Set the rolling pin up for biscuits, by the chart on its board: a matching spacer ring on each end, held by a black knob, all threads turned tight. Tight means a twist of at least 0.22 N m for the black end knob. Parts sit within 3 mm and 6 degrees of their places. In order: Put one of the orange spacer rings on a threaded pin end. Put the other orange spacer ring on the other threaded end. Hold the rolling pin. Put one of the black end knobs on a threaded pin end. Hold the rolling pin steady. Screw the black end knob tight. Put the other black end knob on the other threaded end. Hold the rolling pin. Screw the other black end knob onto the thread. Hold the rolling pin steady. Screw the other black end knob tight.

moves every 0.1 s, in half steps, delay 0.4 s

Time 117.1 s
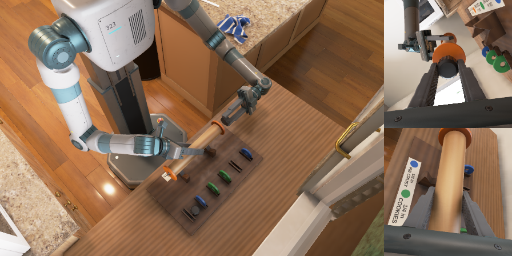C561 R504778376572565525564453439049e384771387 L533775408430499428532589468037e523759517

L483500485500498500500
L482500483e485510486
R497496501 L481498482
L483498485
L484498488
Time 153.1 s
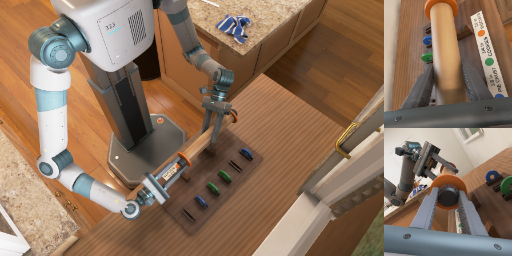C561 R488775361569499572549575455037e368755352 L514778386478565427436547561049e498770506

R501496505597498603500
R501496505597498603500
R500498507598498602500
R499498506598498602500
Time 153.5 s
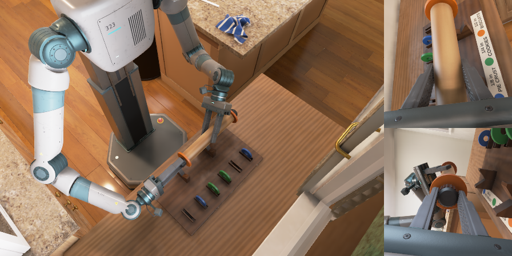C561 R488775361569498572494599508037e367749345 L514778386478565427437547561049e498770506

R499498506596498601500
R500496504595496602500
R500496504597496603500
R501496505597496603500
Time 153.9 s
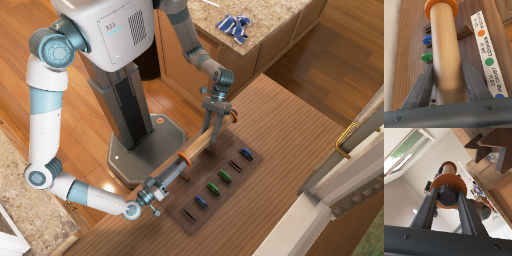C561 R488775361570499572438550561037e366742337 L514778386478565427437547561049e498770506

R499498506598496602500
R499498506592496596500
R499498506565498568500
R500496504534498536500
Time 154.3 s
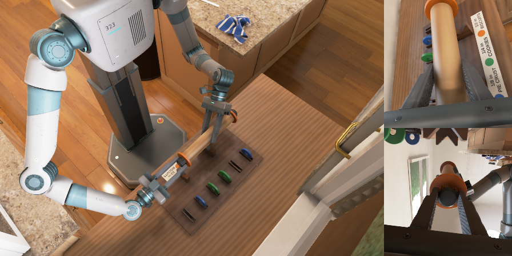C561 R488775361570499572429480568037e367737332 L514778386478565427436547561049e498770506

hold
hold
hold
R501498505501498498513
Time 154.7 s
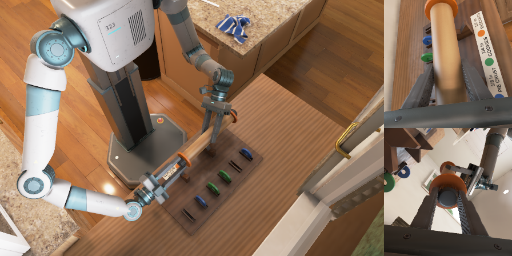C561 R488775361570500572455422543037e369731326 L514778386478565427437547561049e498770506

hold
R500498504
hold
R498498503494500494500
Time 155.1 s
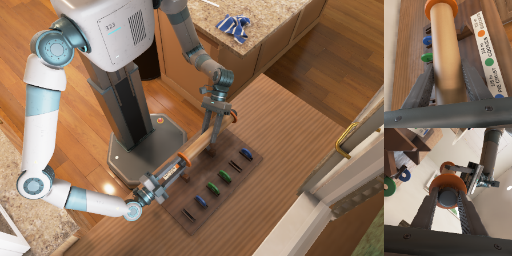C561 R488775361569500572457420541037e369731326 L514778386478565427437547561049e498770506

R498498503468500467500
R500498504440500437500
R501496503417500412500
R501498503408502404500
